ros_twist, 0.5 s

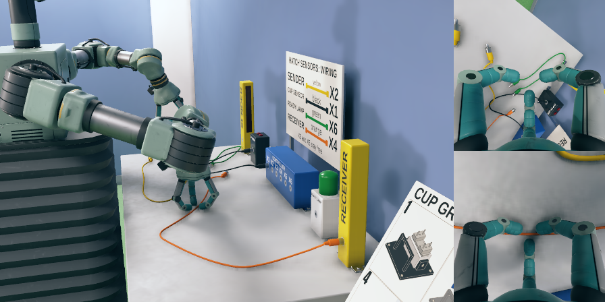R 408 -72 1, 0 1 -100, 88 48 0, 24, tips 0 -20 132, 17 10 133, -17 10 133. L 435 411 140, 39 19 -90, 45 81 37, 34, tips 0 25 133, 21 -12 133, -21 -12 133. Base. Camera 234 -1381 530, 19 94 -27, 98 -21 -3

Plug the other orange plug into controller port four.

right_twist: {linear: {x: 0.000, y: 0.000, z: -0.001}, angular: {x: 0.00, y: 0.00, z: 0.00}}
right_gripper: {position: 0.014}
right_thumb: {thumb_x: 0.000, thumb_y: 0.008, thumb_z: -0.001}
right_index: {index_x: -0.010, index_y: -0.004, index_z: -0.001}
right_middle: {middle_x: 0.008, middle_y: -0.005, middle_z: -0.001}
left_twist: {linear: {x: 0.000, y: 0.000, z: 0.000}, angular: {x: 0.00, y: 0.00, z: 0.00}}
left_gripper: {position: 0.034}
left_thumb: {thumb_x: 0.000, thumb_y: 0.000, thumb_z: 0.000}
left_index: {index_x: 0.000, index_y: 0.000, index_z: 0.000}
left_middle: {middle_x: 0.000, middle_y: 0.000, middle_z: 0.000}
cmd_vel: {linear: {x: 0.000, y: 0.000}, angular: {z: 0.000}}
